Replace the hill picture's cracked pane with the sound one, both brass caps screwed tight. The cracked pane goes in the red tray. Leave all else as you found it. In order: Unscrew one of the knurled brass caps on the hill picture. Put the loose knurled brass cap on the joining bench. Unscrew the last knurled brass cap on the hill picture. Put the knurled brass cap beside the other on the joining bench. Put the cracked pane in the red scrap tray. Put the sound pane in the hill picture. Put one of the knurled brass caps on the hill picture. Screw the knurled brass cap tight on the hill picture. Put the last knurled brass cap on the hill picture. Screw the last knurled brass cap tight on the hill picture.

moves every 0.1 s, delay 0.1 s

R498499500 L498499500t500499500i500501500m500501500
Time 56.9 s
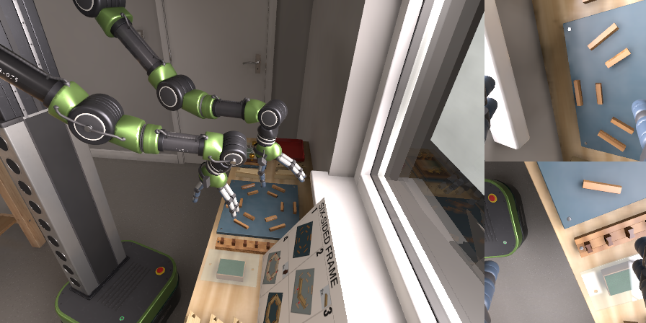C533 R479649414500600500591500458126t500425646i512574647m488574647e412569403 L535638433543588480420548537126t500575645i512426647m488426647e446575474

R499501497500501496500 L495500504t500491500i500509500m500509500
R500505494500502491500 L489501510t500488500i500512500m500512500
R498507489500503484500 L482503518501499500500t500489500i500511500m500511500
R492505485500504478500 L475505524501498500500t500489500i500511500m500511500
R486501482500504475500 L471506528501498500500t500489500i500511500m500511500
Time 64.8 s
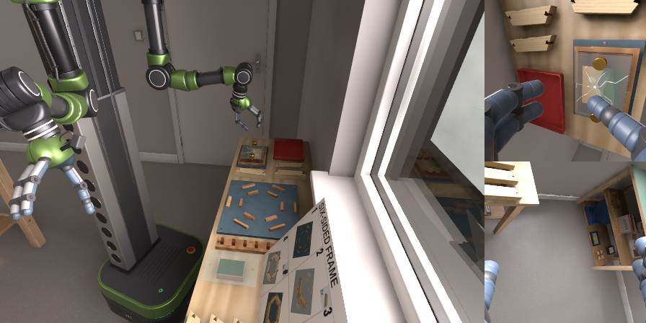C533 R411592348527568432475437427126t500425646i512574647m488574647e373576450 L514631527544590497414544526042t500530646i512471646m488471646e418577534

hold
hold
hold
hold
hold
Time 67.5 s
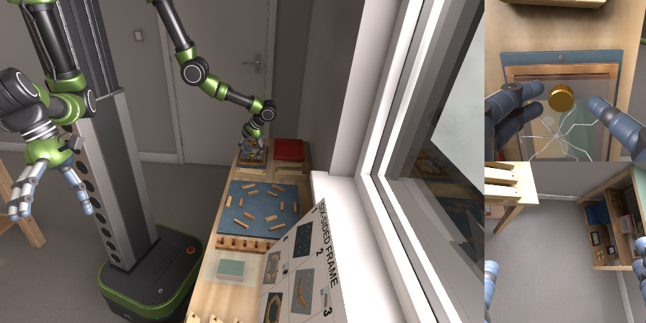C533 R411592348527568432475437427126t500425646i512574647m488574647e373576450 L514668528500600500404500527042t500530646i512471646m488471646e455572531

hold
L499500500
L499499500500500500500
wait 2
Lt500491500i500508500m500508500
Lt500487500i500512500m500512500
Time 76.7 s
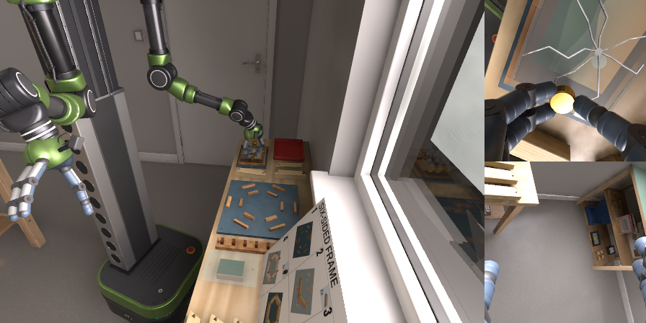C533 R411592348527568432475437427126t500425646i512574647m488574647e373576450 L516669528499600499596501527015t500516643i512484646m488484646e421577534

L499499502501437499500
L500499502501430499500
L500499501501427499500
L499499501501426500500
L499499501501425500500
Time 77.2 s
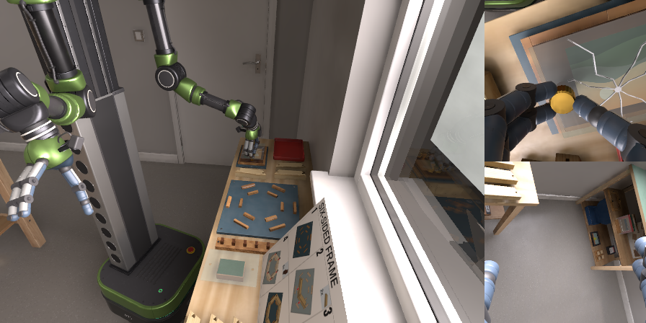C533 R411592348527568432475437427126t500425646i512574647m488574647e373576450 L515669529501600499533501594014t500516643i512484646m488485646e435576531

L499499500501425501500
L499499500501425501500
L499499500500426502500
L499498499500426501500t500483492m500514494
L499498499499425501500
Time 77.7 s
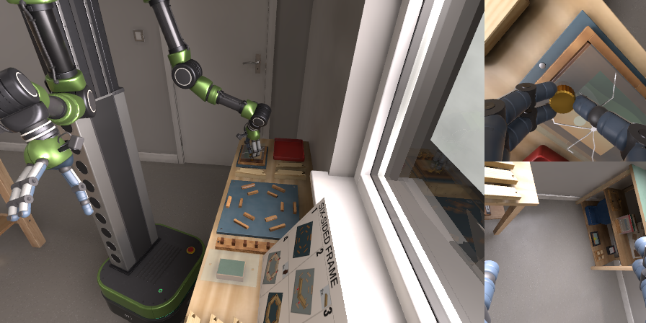C533 R411592348527568432475437427126t500425646i512574647m488574647e373576450 L515669529502600500443500582014t500516643i512484646m488485645e449574528

L500499499499425501500
L500499499499425501500
L500499499499425500500
L501498499499425500500
L501499499498425500500t500481491i500517492m500514494
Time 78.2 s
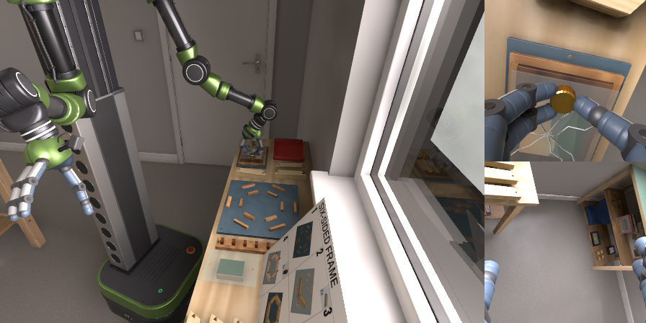C533 R411592348527568432475437427126t500425646i512574647m488574647e373576450 L514669528500600502400501493014t500516643i512484646m488486645e456571532

L501499499498425499500
L502499499498424499500
L502499499499424499500
L502499499499424499500t500480491i500517493m500515494
L502499500499424498500t500479490i500518492
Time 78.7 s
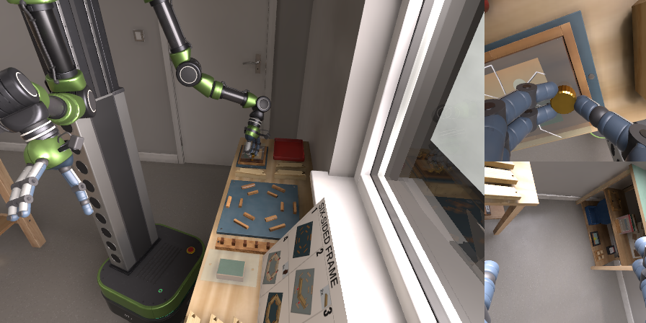C533 R411592348527568432475437427126t500425646i512574647m488574647e373576450 L515669528499600502466501406014t500517643i512485645m488486645e443575536

L502499500499424498500
L502499501499424498500
L502499501500425498500
L501499502500431498500
L501499502500439498500
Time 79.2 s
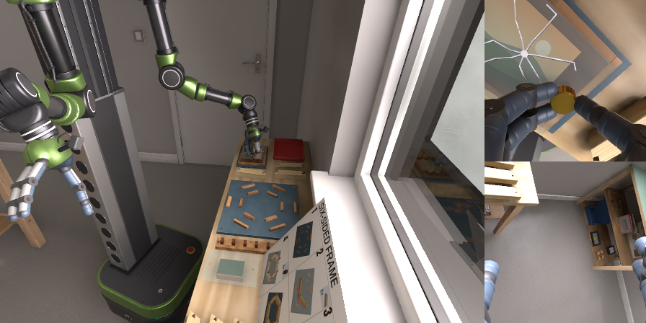C533 R411592347527568432475437427126t500425646i512574647m488574647e373576450 L515669528497600501564502423014t500516643i512485645m488486645e426577533

L501499502500446497500
L501499501500461497500
L501499501500477497500
Lm500516493
hold
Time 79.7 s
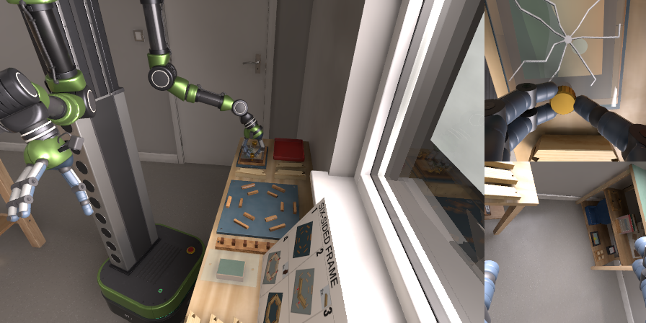C533 R411592348527568432475437427126t500425646i512574647m488574647e373576450 L515669528499600499596501472014t500516643i512484645m488485645e420577533

hold
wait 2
Lt500487495i500512496m500510496
L500498501500501500500t500498499i500502499m500502499
L500498501500502500500t500501500i500499500m500499500
L500498501500506500500t500503500i500498500m500498500
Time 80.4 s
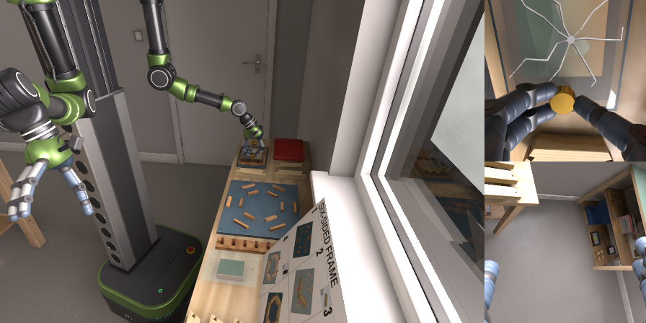C533 R411592348527568432475437427126t500425646i512574647m488574647e373576450 L516669528500600500597500474015t500516643i512483646m488485646e420577533

L499499501500519500500t500503500i500497500m500497500
L499498501500533500500t500505501i500495500m500494500
L499498500500546500500t500507501i500494500m500492500
L500498499499558499500t500506502m500494501
L500498499499567499500t500503501
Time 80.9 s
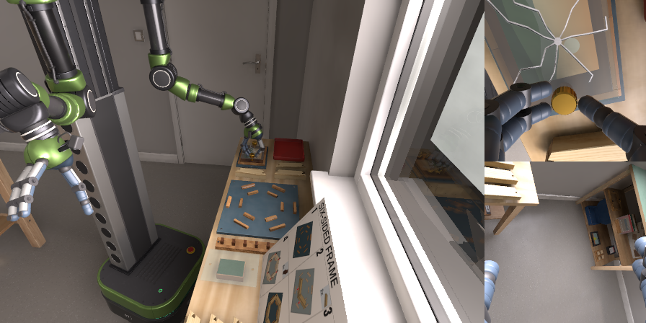C533 R411592348527568432475437427126t500425646i512574647m488574647e373576450 L515668528499600501584501446027t500522644i512478646m488478646e422577533

L500497499498572499500t500501501
L500498499498574500500
L499498499499575500500t500501501
L499498500499575501500t500501500
L498498501499575501500
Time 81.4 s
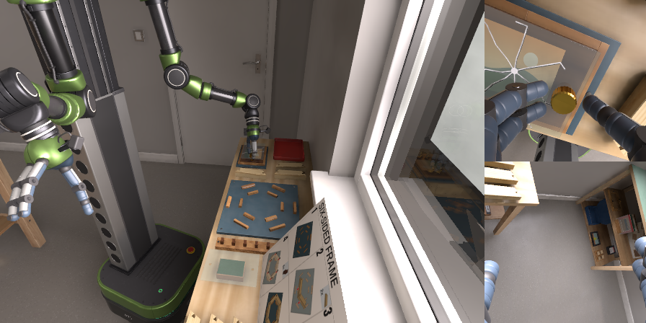C533 R411592348527568432475437427126t500425646i512574647m488574647e373576450 L515668528501600501492501400034t500526646i512475646m488475647e440576535

L498498501500574502500
L497499501500574502500
L498499501500575501500
L498499501500575501500
L498498501501575501500
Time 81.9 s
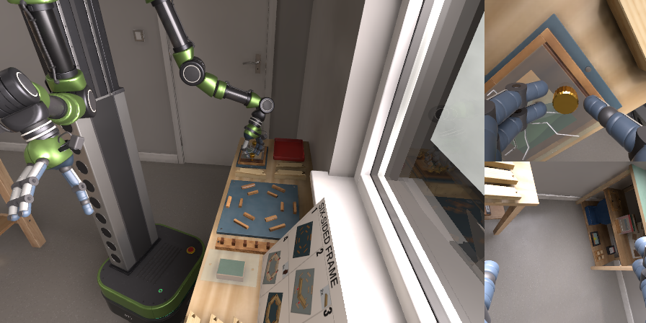C533 R411592348527568432475437427126t500425646i512574647m488574647e373576450 L515668528501600500410501457034t500526645i512475646m488475647e454572534

L498499501501574501500
L499499501501574501500
L499499501501574501500
L499499501501575500500
L499499501501575500500
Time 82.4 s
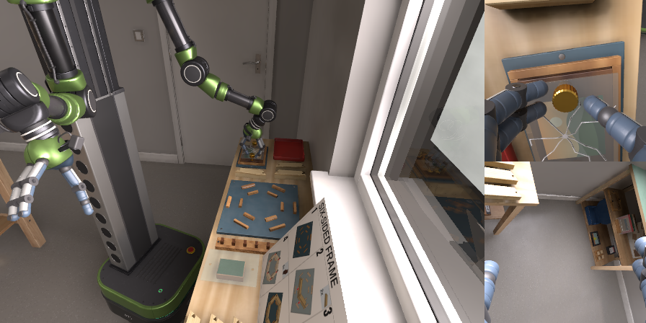C533 R411592348527568432475437427126t500425646i512574647m488574647e373576450 L515668529501600499412501547034t500526645i512475646m488475647e454572530

L499499501501575500500
L499499501501575500500
L500499501501575499500
L500499500501575499500
L500499500500574499500
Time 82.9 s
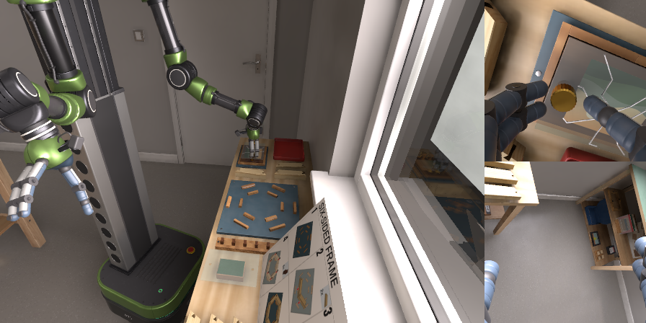C533 R411592348527568432475437427126t500425646i512574647m488574647e373576450 L515668529499600499508501600034t500526645i512475646m488475647e436576530

L500500500500574499500
L500500500500571498500
L500501500499565498500
L500500499499558498500
L501500500499546497500
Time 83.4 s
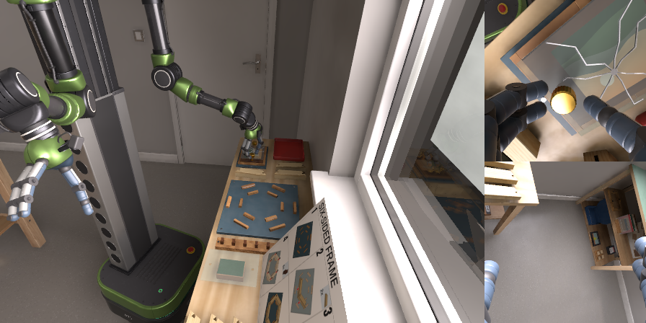C533 R411592348527568432475437427126t500425646i512574647m488574647e373576450 L515668529498600500583502555034t500526645i512475646m488475647e424577533

L501499501500530497500
hold
hold
hold
hold
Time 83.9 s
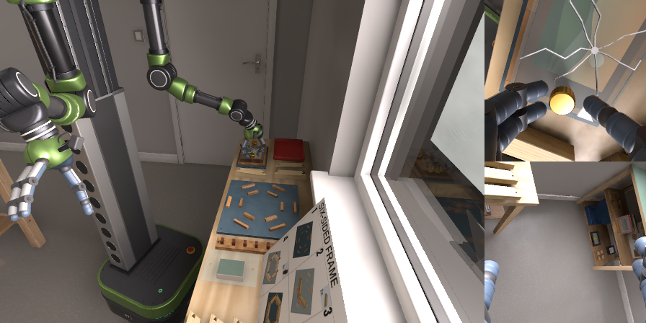C533 R411592348527568432475437427126t500425646i512574647m488574647e373576450 L516668529500600500599500516034t500526645i512475646m488475647e420577534

Lt500498500i500501500m500503500
Lt500491500i500504500m500505500
Lt500493500m500505500
Lt500496500i500504500m500505500
Lt500497500i500504500m500505500
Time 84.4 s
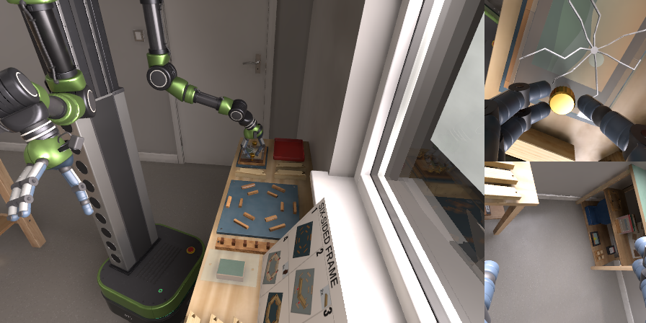C533 R411592348527568432475437427126t500425646i512574647m488574647e373576450 L516668529500600500599500516023t500520645i512479646m488480647e420577534

Lt500497500i500504500m500504500
Li500504501m500503500
Lt500497499i500502500m500504499
Lt500491496i500506498m500509497
Lt500488495i500508496m500511496
L500500500499499500500t500490496i500507497m500509496
L499499500499488500500t500489496i500507497m500510496
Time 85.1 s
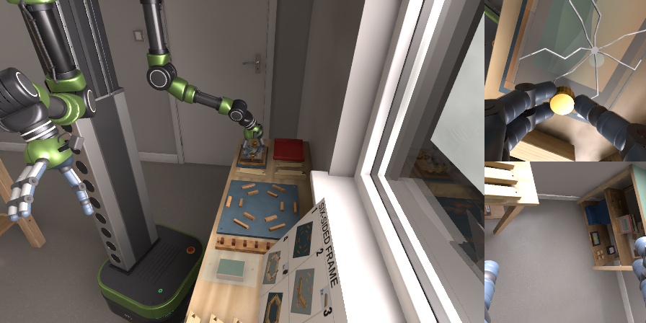C533 R411592348527568432475437427126t500425646i512574647m488574647e373576450 L516669529500600500599500516016t500516644i512483646m488483647e420577534

L499499500500472500500i500508497m500511496
L499499500500459500500t500488496
L499499501501447500500t500487495i500509497m500512496
L500499501501437500500t500485494i500510496m500514495
L500499501501430499500t500484493i500511496m500515495
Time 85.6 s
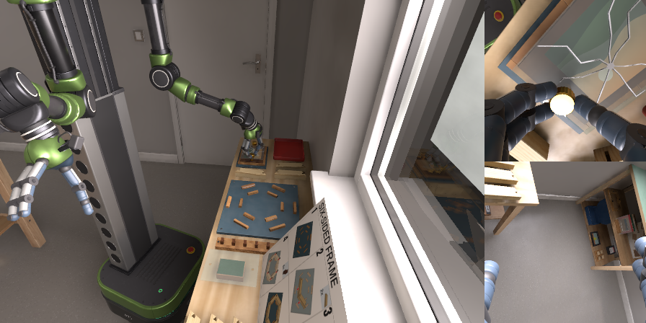C533 R411592348527568432475437427126t500425646i512574647m488574647e373576450 L515669529499600499575502566015t500516644i512484645m488483646e425577533

L500499501501427499500t500483493i500512496m500516494
L499499501502425500500t500484493
L499499501501425501500i500511496
L499498500501425501500t500485494m500515495
L500498500501425501500
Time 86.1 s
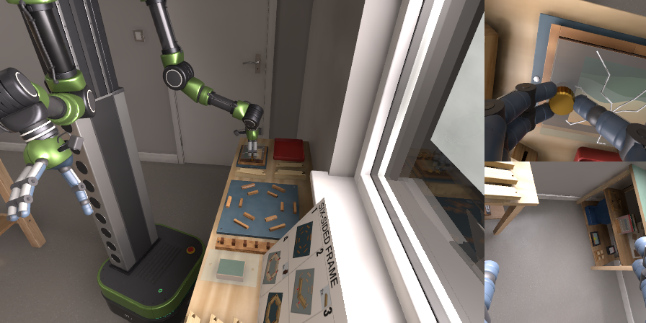C533 R411592348527568432475437427126t500425646i512574647m488574647e373576450 L515669529501600499482501598015t500515644i512484645m488483646e441575529

L500498500500425501500
L500498500500425502500t500486494m500514495
L500498500499425502500i500510496m500513495
L500498500499425501500t500486495i500509497m500512496
L501499500499425501500t500486495
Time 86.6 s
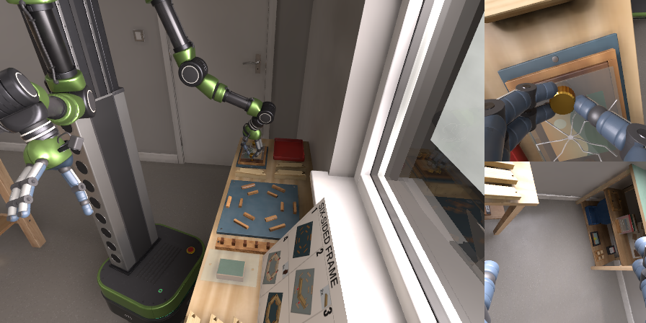C533 R411592347527568432475437427126t500425646i512574647m488574647e373576450 L514669528501600501406501533015t500516644i512484645m488484646e455572530

L501498500499425501500
L501498500499425501500t500486495m500511496
L501499500499425500500t500487495i500507498m500510496
L501499500499425500500t500488495i500506498
L501499500499425500500i500505498m500509497
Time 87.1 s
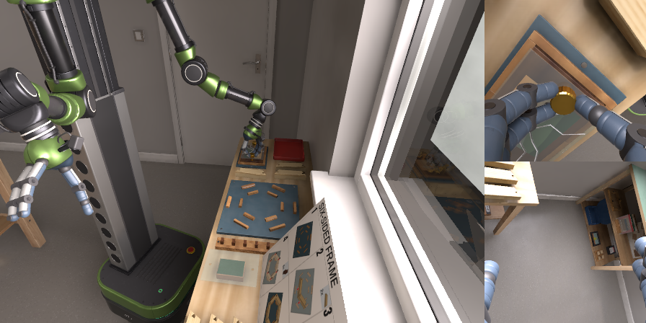C533 R411592348527568432475437427126t500425646i512574647m488574647e373576450 L515669528500600502423501436015t500517645i512485645m488485646e452573535

L501499500498425499500t500488496
L501499500499425499500
L501499500499424499500t500487495
L501499500499424499500
L501499501499424498500
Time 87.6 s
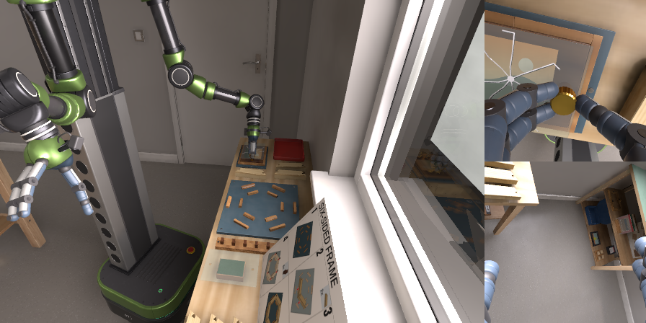C533 R411592348527568432475437427126t500425646i512574647m488574647e373576450 L515669528498600502507502400015t500517645i512485645m488484646e439576535

L501499501500425498500
L500499501500431498500
L500499501500439498500
L500499501500446497500
L500499501500461497500
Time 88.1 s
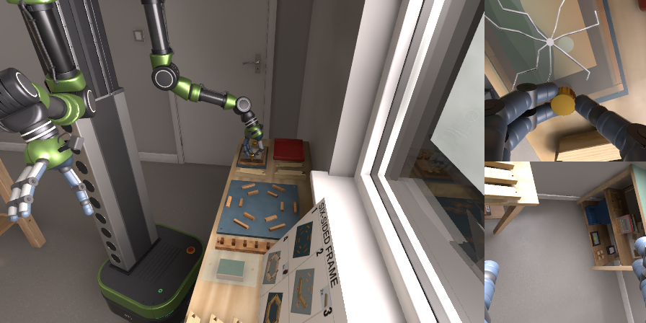C533 R411592348527568432475437427126t500425646i512574647m488574647e373576450 L515669528497600500590503456015t500517645i512485645m488484646e422577533

Li500506498m500511496
hold
L500499500
L500499500500499499500
hold
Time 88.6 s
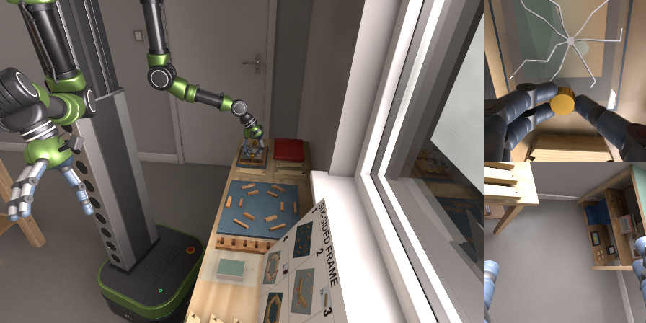C533 R411592348527568432475437427126t500425646i512574647m488574647e373576450 L516668528499600500596501473015t500516644i512484646m488484647e420577533

hold
Lt500493498i500504499m500507498
L500499501500501500500t500499500i500501500m500501500
L500499501500502500500t500501500i500499500m500499500
L500499500500505500500t500502500i500497500m500498500
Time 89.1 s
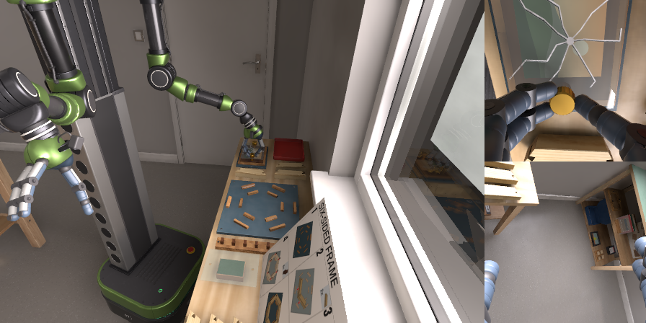C533 R411592348527568432475437427126t500425646i512574647m488574647e373576450 L516668528500600500596500473017t500517645i512483646m488482647e420577533

L499499500500518500500t500504500i500496500m500497500
L499498500500533500500t500507500i500494500m500493500
L499498500500547500500t500507500i500494500
L499498499499558500500
L500497499499567499500
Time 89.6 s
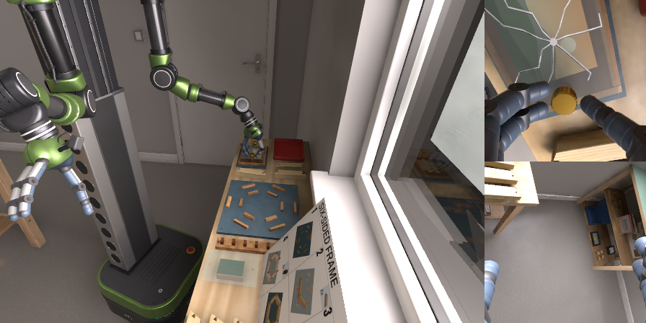C533 R411592348527568432475437427126t500425646i512574647m488574647e373576450 L515668528498600501574502433032t500525645i512476646m488475647e424577533

L500497499498572499500
L500498499498574500500t500501501
L499499500498575500500
L498498500499575501500
L498498501499575501500
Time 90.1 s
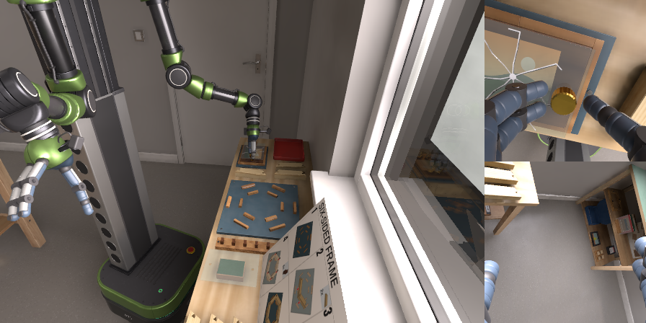C533 R411592348527568432475437427126t500425646i512574647m488574647e373576450 L515668528501600501482501402034t500526646i512475646m488474647e440576535

L497498501500574501500
L497499501500574501500
L497499501501574502500
L498499501501575502500
L499498501501575501500
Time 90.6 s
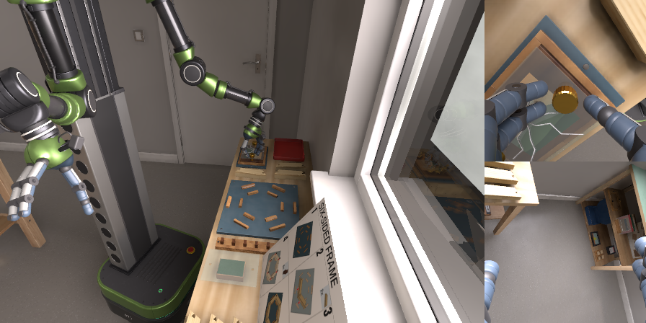C533 R411592348527568432475437427126t500425646i512574647m488574647e373576450 L515668528501600500410501457034t500526646i512475646m488474647e452573535

L499499501501575501500
L499498501501575501500
L499499501501574501500
L499499501501574501500
L499499501501574500500
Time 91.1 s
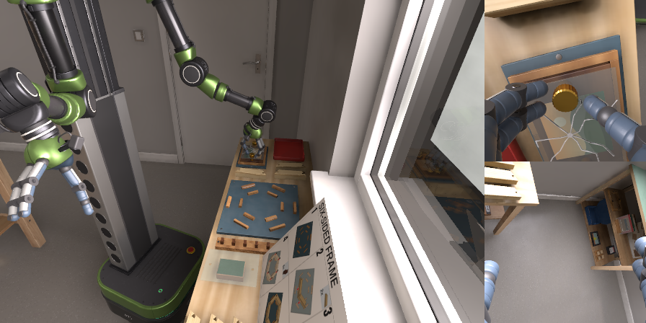C533 R411592348527568432475437427126t500425646i512574647m488574647e373576450 L515668529501600499424501565034t500526646i512475646m488474647e452573529

L499499501501575500500
L499499501501575499500
L500499501501575499500
L500499500501575499500
L500499500500575499500
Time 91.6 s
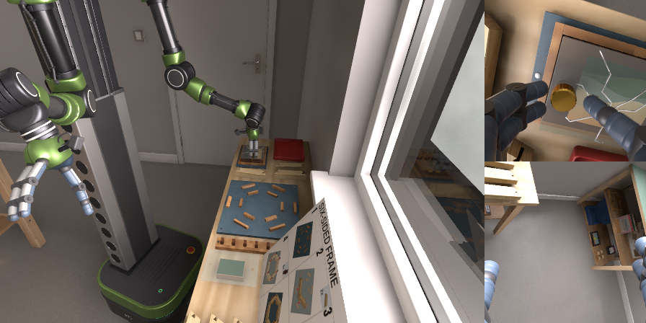C533 R411592348527568432475437427126t500425646i512574647m488574647e373576450 L515668529500600499518501598034t500526646i512475646m488474647e436576530

L500500500500575499500
L500501500500571499500
L500501500500564498500
L500500499499557498500
L500500500499546498500
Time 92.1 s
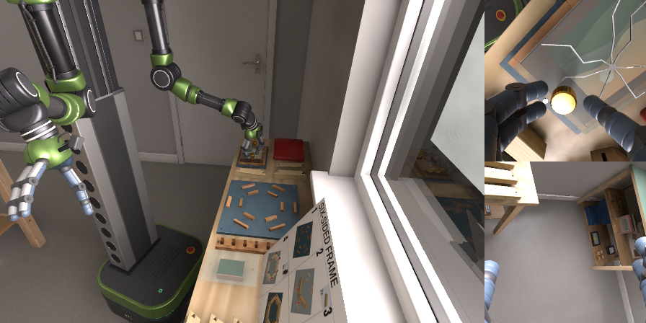C533 R411592348527568432475437427126t500425646i512574647m488574647e373576450 L515668528498600500591502541034t500526646i512475646m488474647e422577533

L501499501499530497500
hold
hold
hold
hold
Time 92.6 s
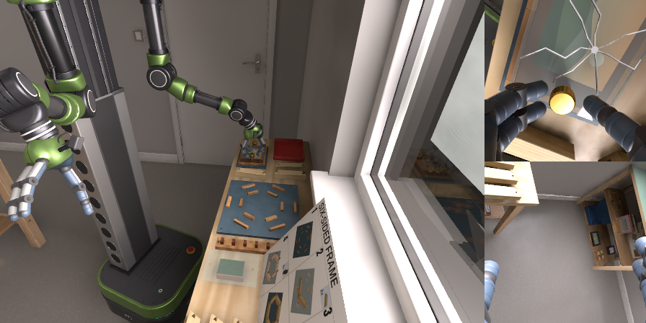C533 R411592348527568432475437427126t500425646i512574647m488574647e373576450 L516668528500600500599500516034t500526646i512475646m488474647e420577534

L499499500500500500500
Lt500497500i500501501m500504500
Lt500494500i500504501m500506500
Lm500506499
Lt500494500i500505500m500506500
Lt500495500i500506500m500505500
Lt500493497i500506498m500505498
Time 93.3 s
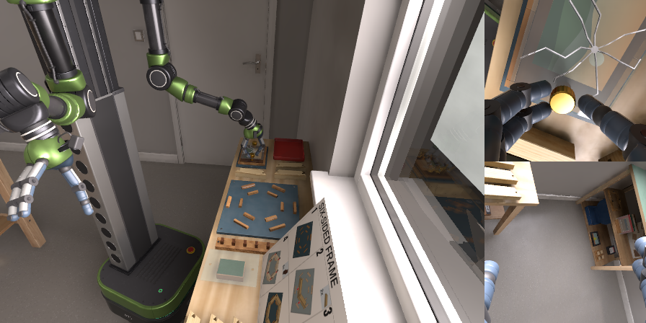C533 R411592348527568432475437427126t500425646i512574647m488574647e373576450 L516668528500600500599500516022t500520646i512480647m488481647e420577534

L500500501500499500500t500484493i500513495m500513495
L499500501500488500500t500499500i500503500m500502500
L499500501500473500500t500499500i500502500m500502500
L499499501500459500500t500493498i500506498m500507498
L499500501500447500500t500485494i500511496m500512495
